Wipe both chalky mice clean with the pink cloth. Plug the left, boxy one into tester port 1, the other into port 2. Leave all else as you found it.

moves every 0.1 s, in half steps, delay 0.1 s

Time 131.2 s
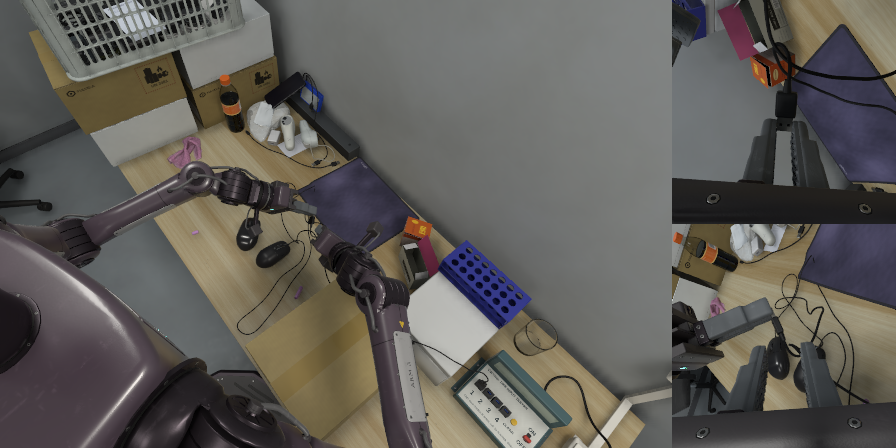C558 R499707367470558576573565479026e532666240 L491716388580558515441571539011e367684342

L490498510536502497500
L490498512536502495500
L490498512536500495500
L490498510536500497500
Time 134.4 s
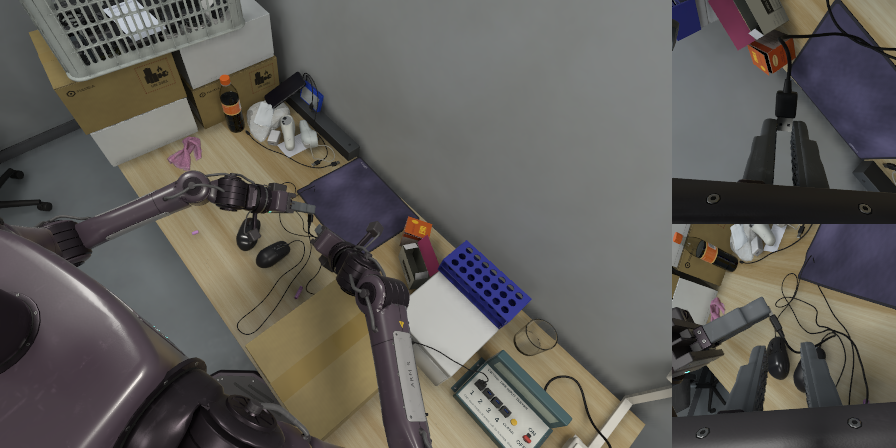C558 R499707367470558576573565479026e532666240 L491716388580557517441570541011e366683342

L507498486466500503500
L507498486466498503500
L507498486464498503500
L507498486464498503500
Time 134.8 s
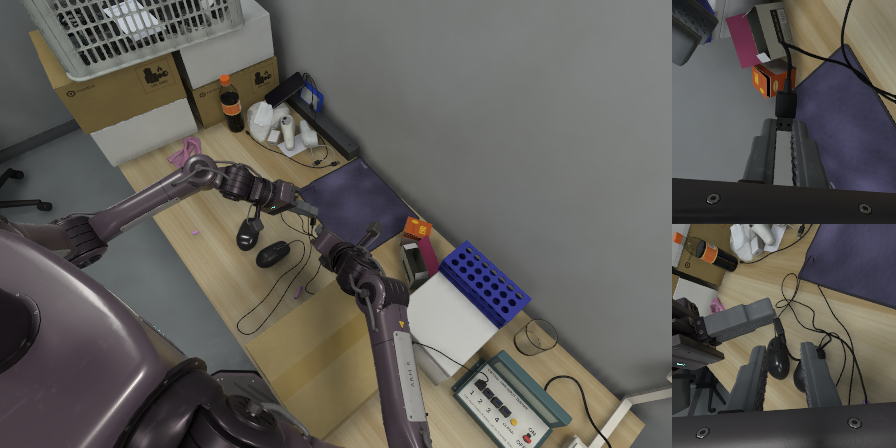C558 R499707367470558576573565479026e532666240 L493716386579561502440577521011e373683344

L507496486464498503500
L507496486464498503500
L505496486464498503500
L505496486468500503500
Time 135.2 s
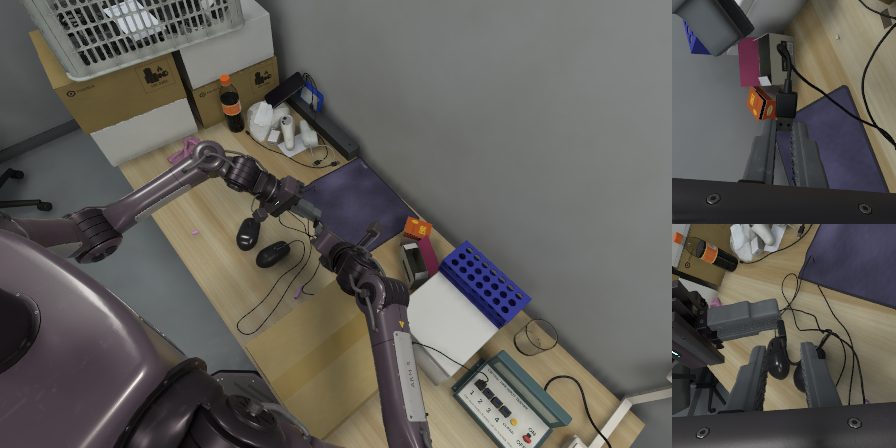C558 R499707367470558576573565479026e532666240 L495716382578561484438578495011e382681348

L502496492480500503500
hold
hold
hold
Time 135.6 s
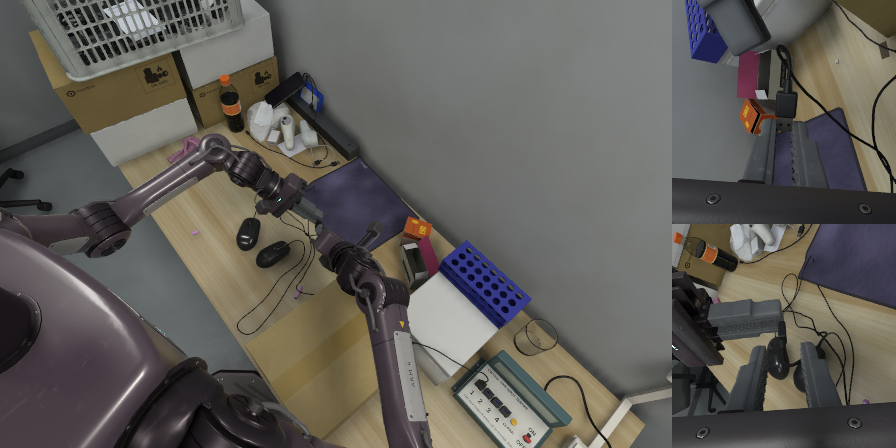C558 R499707367470558576573565479026e532666240 L496715382577560479437576488011e385679350

hold
hold
L496498500
hold
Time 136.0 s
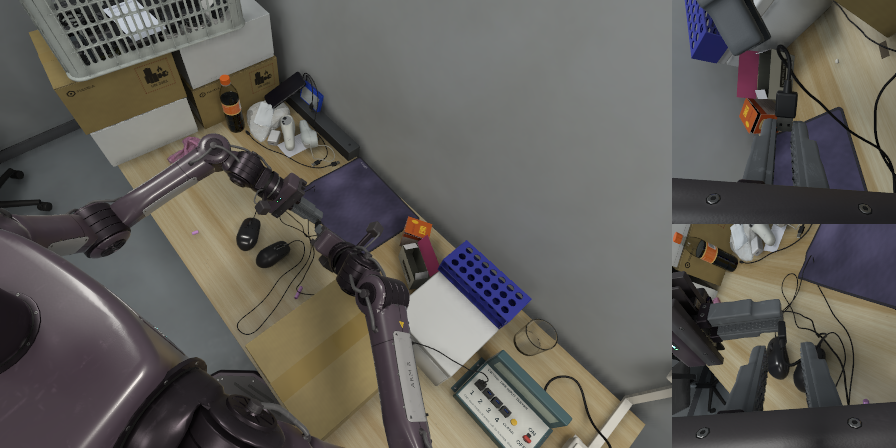C558 R499707367470558576573565479026e532666240 L496715382577560479437576488011e385679350

hold
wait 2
R489510516
R483522531500500500496
R481524535
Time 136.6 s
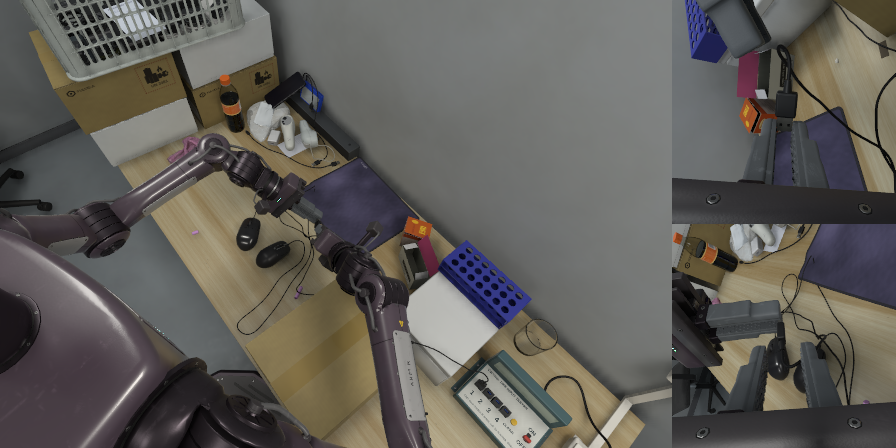C558 R497709370470558576573565479026e530669243 L495715382577561479437576488011e385679350

R483520531 L498498500500500498500
R485516523500500500500 L498498498
R489512516
R496504508
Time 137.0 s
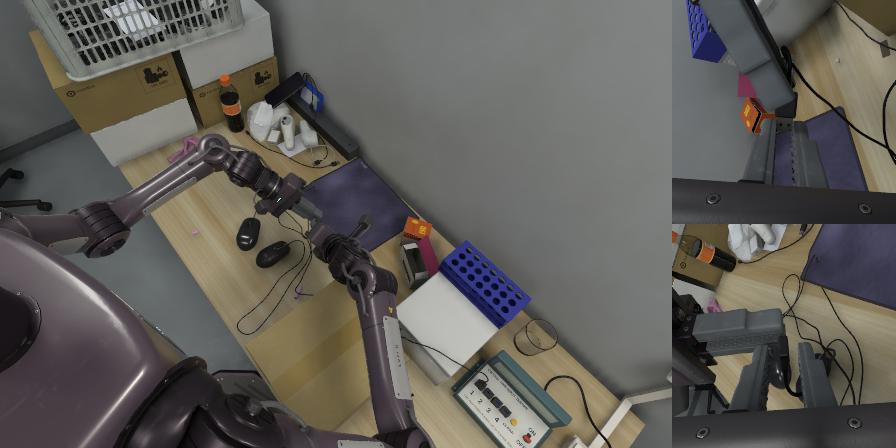C558 R494713376469558575573565479022e527672249 L495715382577560479437577488011e384680349

hold
R498500498
hold
hold
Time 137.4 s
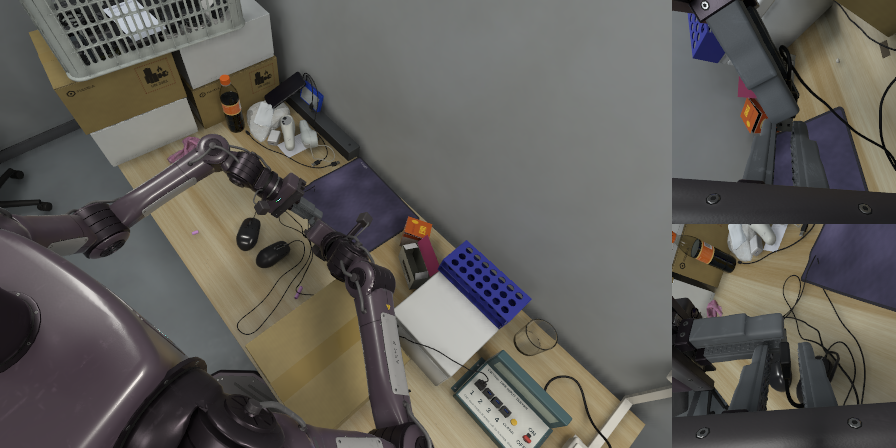C558 R494714377470558575573565479022e527672249 L495715382577560479437577488011e384680349

hold
hold
R498498498500500500478
hold
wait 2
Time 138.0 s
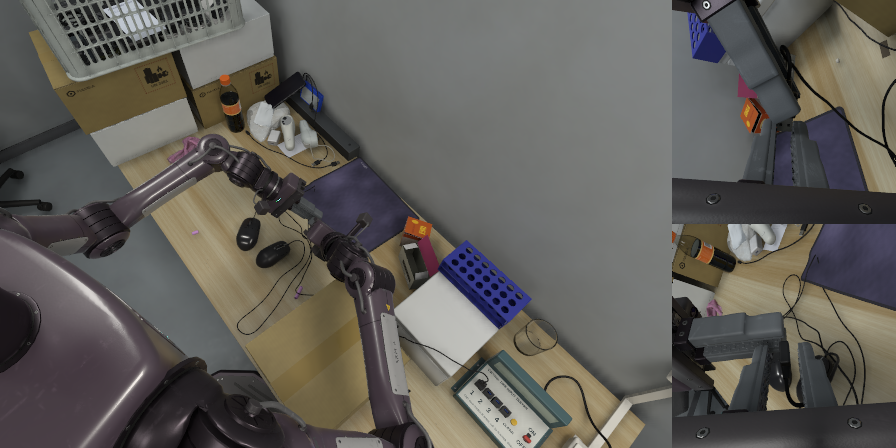C558 R494714377470558575573565479012e527672249 L495715382577560479437577488011e384680349

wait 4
L498498498500500500517
hold
hold
hold
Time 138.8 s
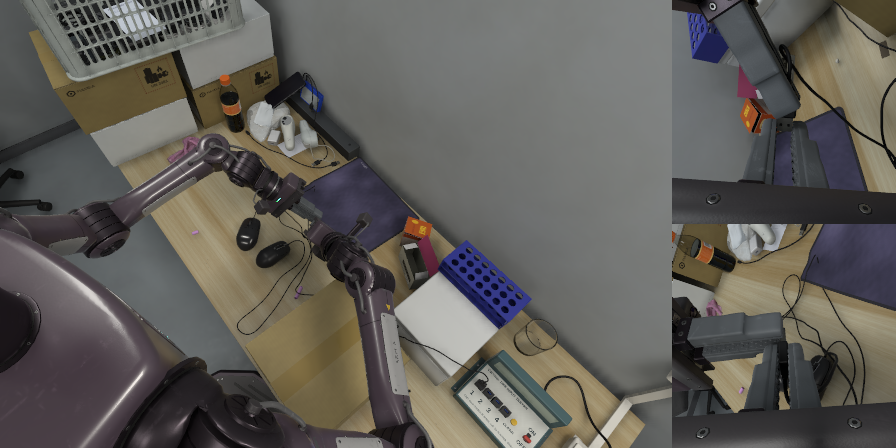C558 R494714377470558575573565479007e527672249 L495715382577560479437577488011e385679349

hold
hold
hold
hold
L485490513
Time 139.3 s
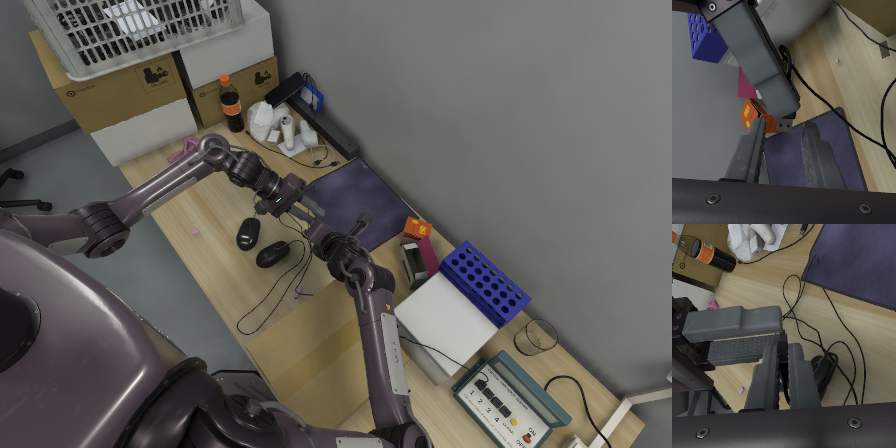C558 R494714377470558575573565479007e527672249 L495715382577560479437577488028e385679349

L471480527
L456470538e489486520
L452468538e483482525
L469478525e487484521
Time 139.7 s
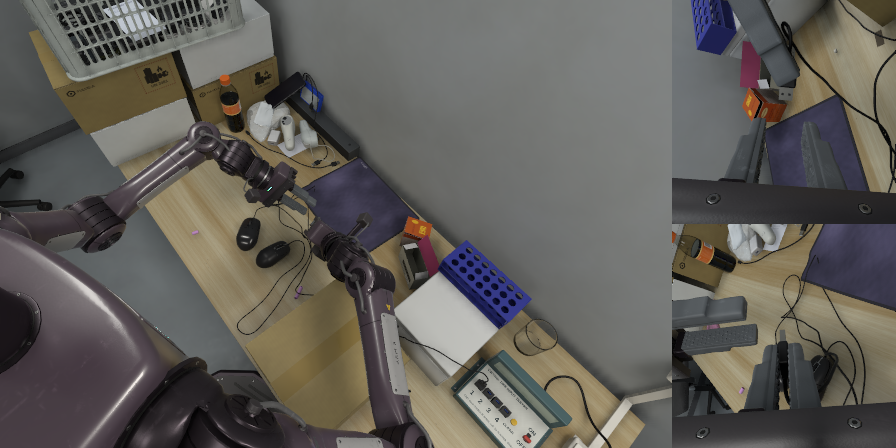C558 R494714377470558575573565479007e527672249 L488710389577560479437577488028e381677353

Le498490512
hold
hold
hold
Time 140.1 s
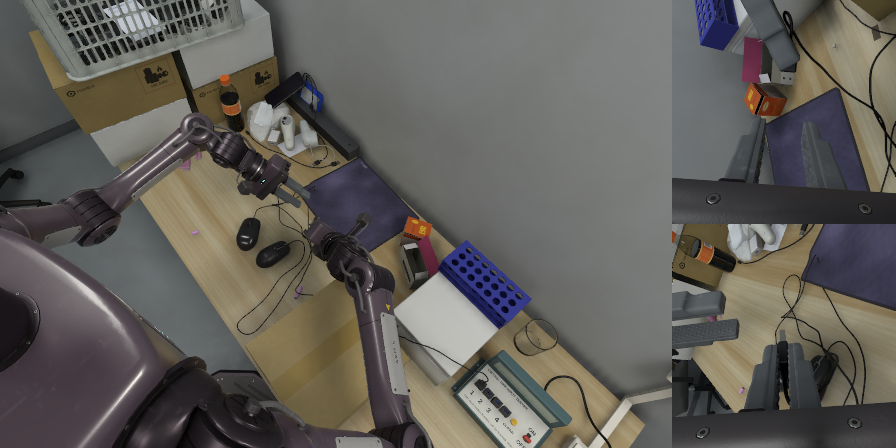C558 R494714377470558575573565479007e527672249 L486709390577560479437577488028e380676354

hold
hold
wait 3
R500498498 B499499501
R502498500500502500500 B498498503
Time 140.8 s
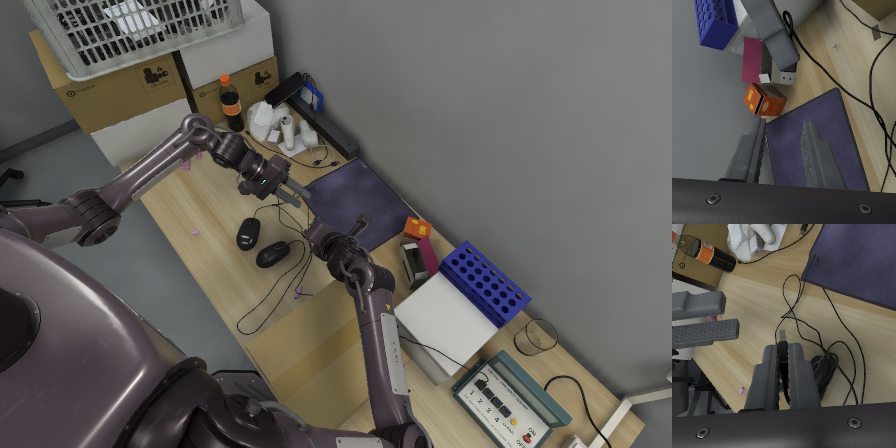C558 R494714377470558575573565479007e527672249 L486709390577560479437577488028e380676354

R504498500 B498497505
R504498500500502500500 B497496506
R506498502500502500500 B496495507
R508498502500504500500 B495494509
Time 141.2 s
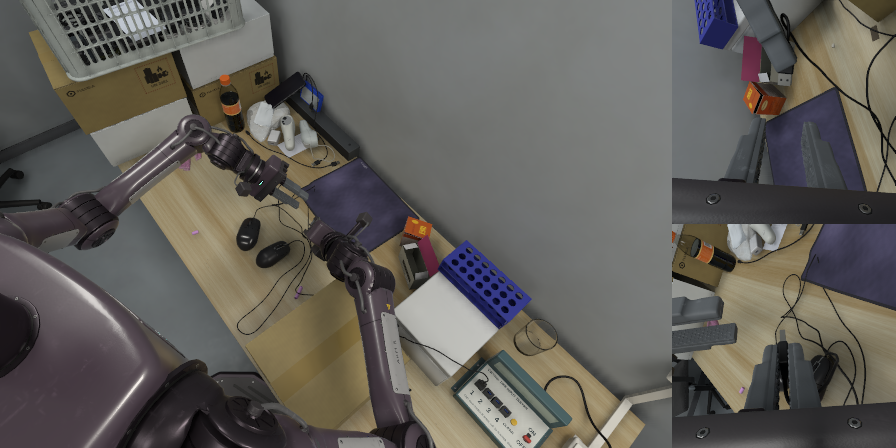C558 R494714377469558575573565479007e528672250 L485709390578560480437577487028e379676351

R510498502500504500500 B495493510
R510498504500504500500 B494492511
R512498506500506500500 B494491512
R514498505500506500500 B493490514
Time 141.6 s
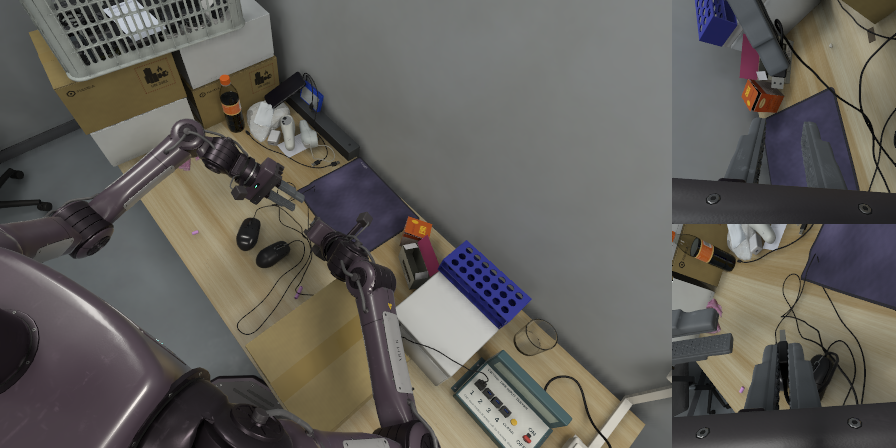C558 R494714377469559575572565478007e530672250 L482709388578560483438577484028e378676346

R514498505502506500500 B492490515
R516498507502506500500 B492489516
R514498507500508500500 B492489516
R516498507500508500500 B491488517
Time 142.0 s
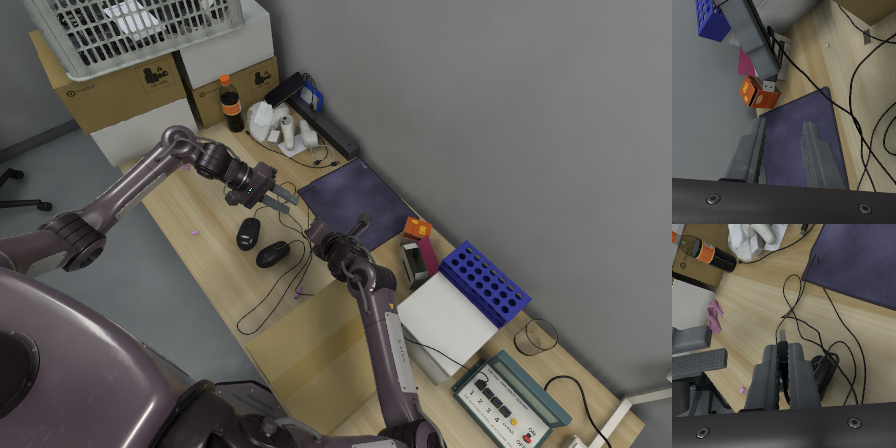C558 R494714377469558575572566479007e533672250 L478709385579560487439577482028e376676339

R516498507500508498500 B490488517
R516498507500508498500 B490487518
R516498507500506500500 B490487519
R518498509500506500500 B491487519
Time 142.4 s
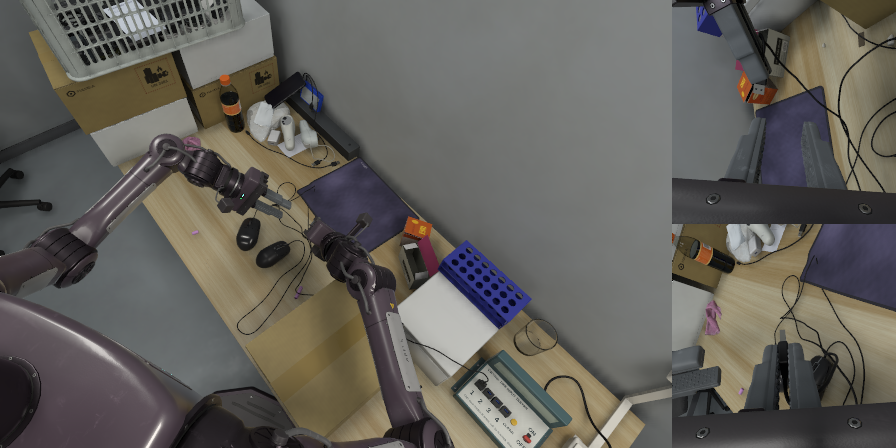C558 R494714377470558575573565479007e536672251 L474709382580560491440577478028e375676330

R520498509500508500500 B491487519
R518498509500508500500 B490487519
R516498509500508500500 L500498498 B490487519
R516498507502508500500 B490487519
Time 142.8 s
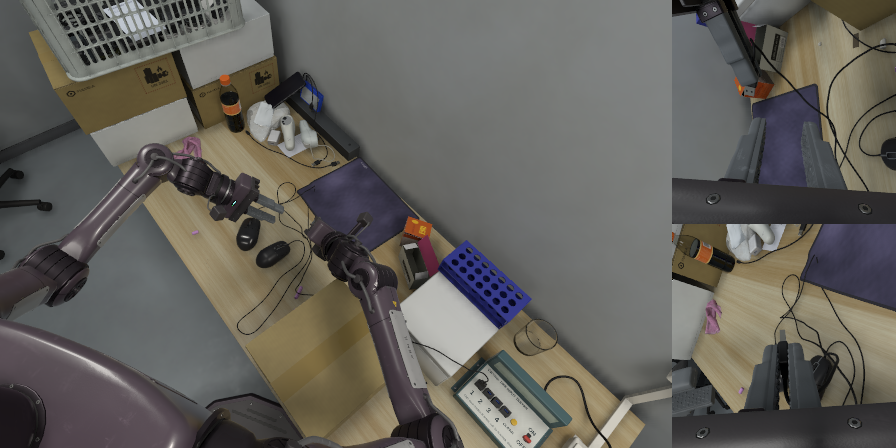C558 R494714377470559575573565478007e539672252 L470709379580560496441577475028e374676321

R518498507500508500500 B490487519
R518500507500508500500 B490487518
R516498509500508500500 B491487517
R516498507500506500500 B491488517
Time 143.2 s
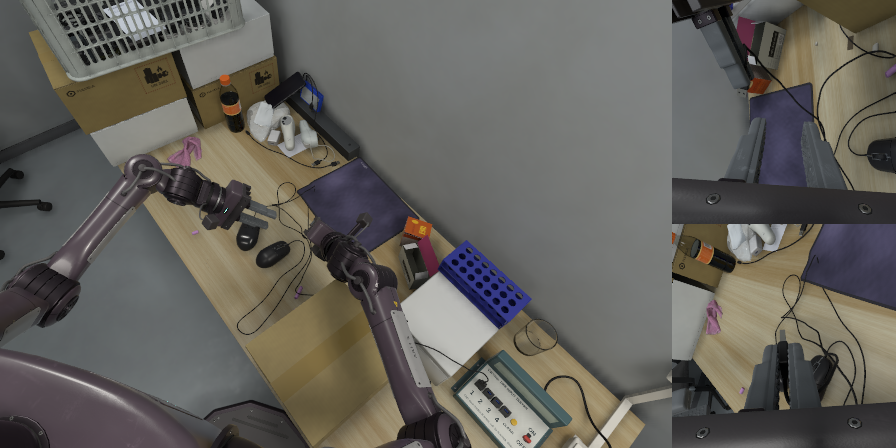C558 R494714377470558575572565478007e541672252 L467709375580560500442577472028e373676314

R516496507500506500500 B492489516
R514498507500506500500 B492490515
R512498506500506500500 B493490514
R512500504500506498500 B493491514
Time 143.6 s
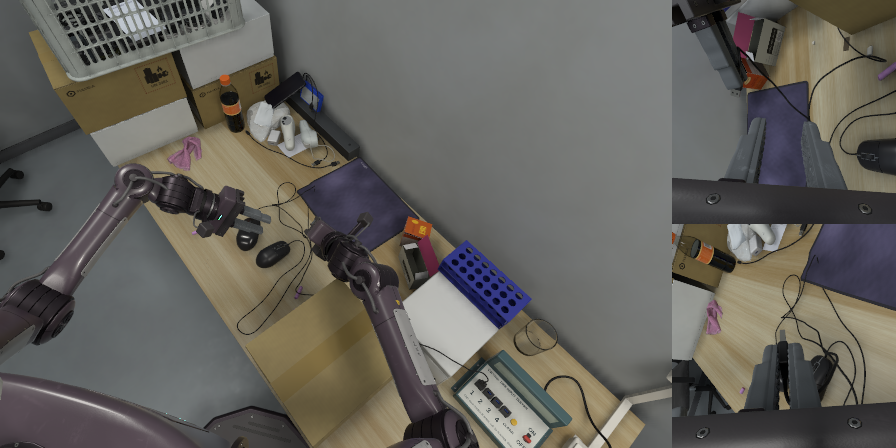C558 R494714377469558575572566478007e544672253 L463709372580560504444577469028e373676304

R512500502500506498500 B493491513
R510498502500504500500 B494492511
R508498502502504500500 B495493509
R508498502 B496495508
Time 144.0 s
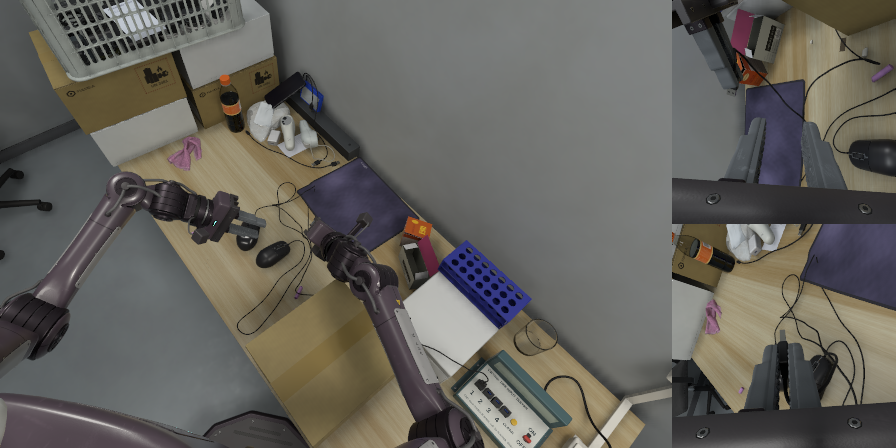C558 R494714377470558575573565478007e546672254 L461709369580560507445577467028e374676299

R504500502500502500500 B496495507
R502498502 B497496506
R502498500500502500500 B498497504
B499499502
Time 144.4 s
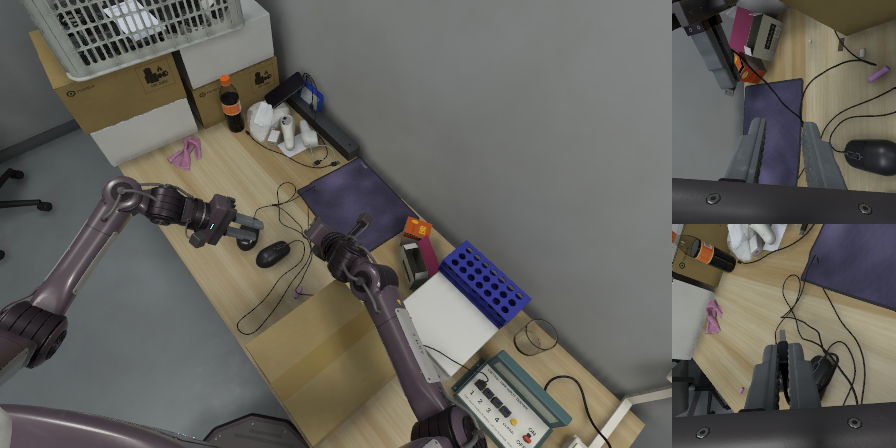C558 R494714377469558575573565479007e547672254 L460709368580560508446577466028e374676296

hold
hold
R519464479502496494500
R542432460504494490500
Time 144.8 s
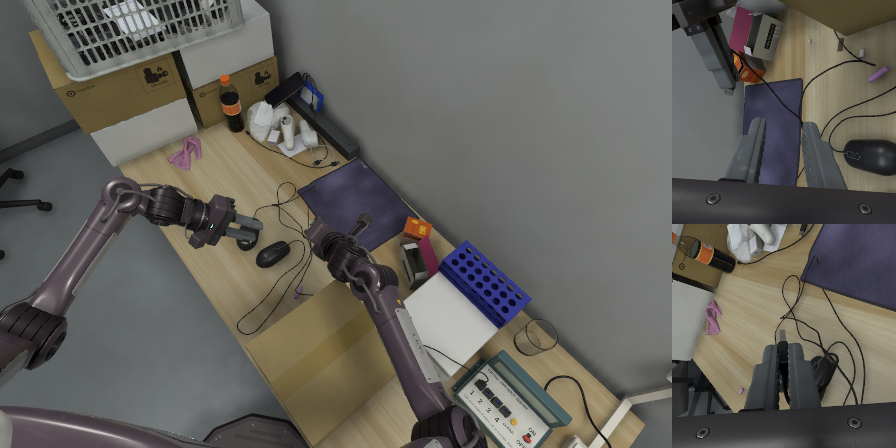C558 R494713377470558575573565479007e547672254 L460709368580560508446577466028e374676295

R552420450502492488500
R552420450502492488500
R552418452504492488500
R550420454504490488500
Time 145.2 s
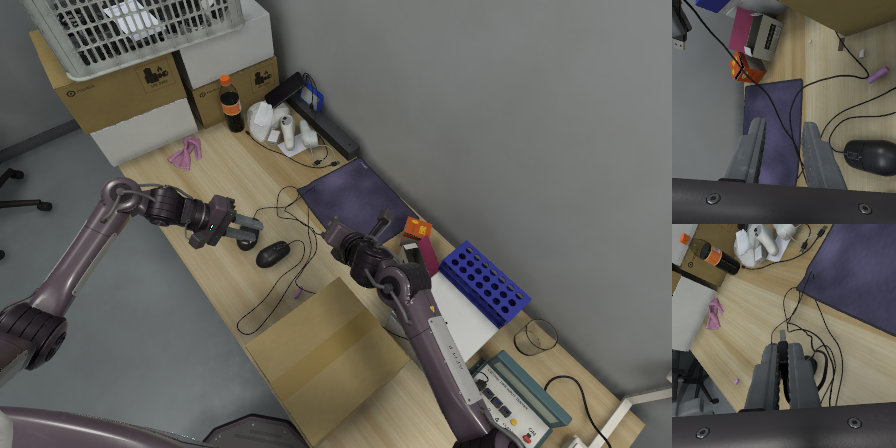C558 R508694365471559576580558486007e561660244 L460709367579560508446577466028e374676295

R548420454502490488500
R548420454502492488500
R550420452502492488500
R552422450502494490500
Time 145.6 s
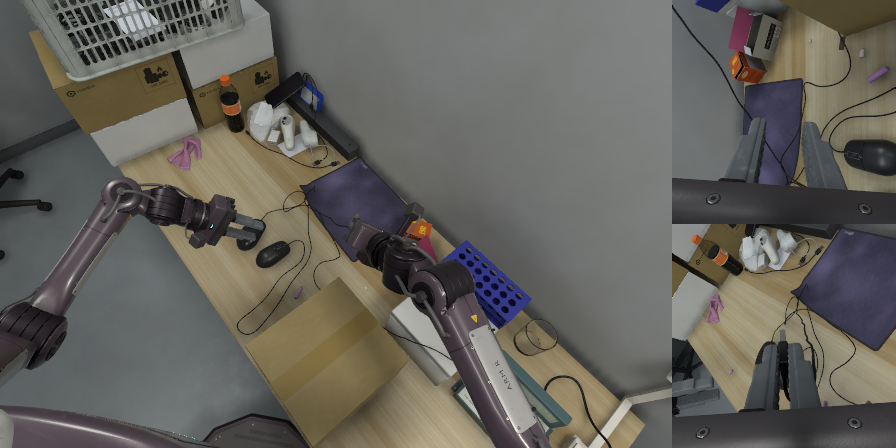C558 R519677355471560575586550493007e571644235 L460709368580560508446577466028e374676295

R556428448498498492500
R558434448496500494500
R554446450492502496500e508350448
R552456450490506498500e488352455
